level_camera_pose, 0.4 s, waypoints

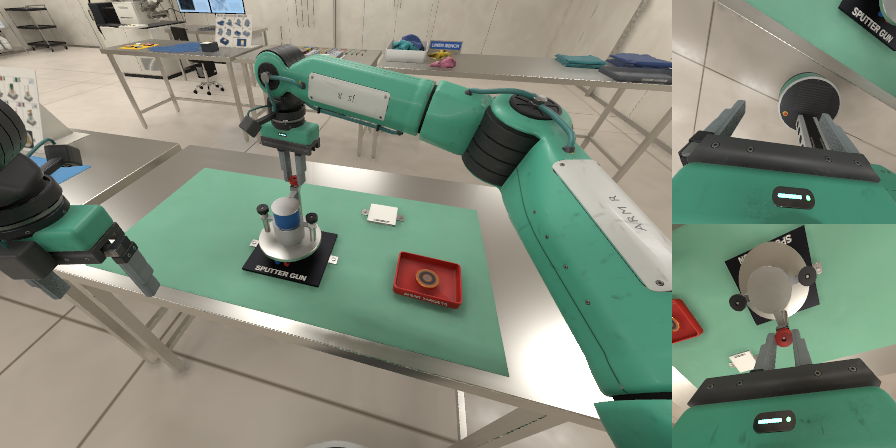R -92 319 502, 0 100 -1, -91 0 41, 23. L -307 296 199, 0 100 0, 100 0 3, 110. Camera 503, 0 68 74, 100 0 0
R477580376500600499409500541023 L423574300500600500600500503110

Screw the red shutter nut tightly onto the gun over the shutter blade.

R477580376500600499477501597000
